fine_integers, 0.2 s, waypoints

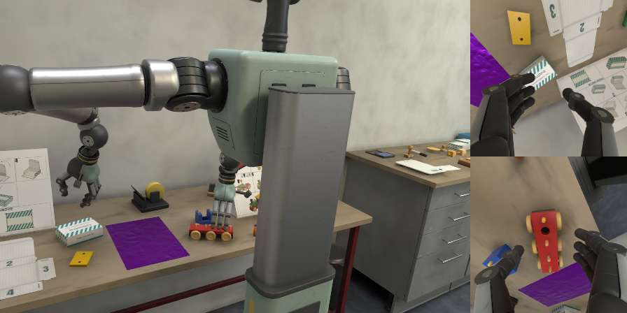R 323 -25 76, 2 10 -100, -86 51 3, 83, tips 0 -51 145, 23 50 147, 0 50 147, -23 50 147. L 425 443 197, 38 20 -90, 34 88 34, 45, tips 0 32 144, 23 -31 146, 0 -30 146, -23 -30 146. Base. Camera -735 571 669, 82 -50 -28, -50 -86 7
32310,-2488,7600,-15213,26682,1090,8317,0,-5098,14493,2303,4999,14690,0,4989,14679,-2303,5015,14681,42482,44349,19686,5732,27163,4015,4520,0,3248,14432,2303,-3058,14647,0,-3042,14640,-2303,-3040,14615,0,0,0

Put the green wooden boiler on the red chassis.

32257,-2467,8104,-15115,26753,1069,8408,0,-5210,14484,2303,4961,14692,0,5027,14677,-2303,5024,14684,42491,44354,19680,5730,27160,4012,4541,0,3315,14424,2303,-3066,14641,0,-3060,14640,-2303,-3013,14610,8,5,0
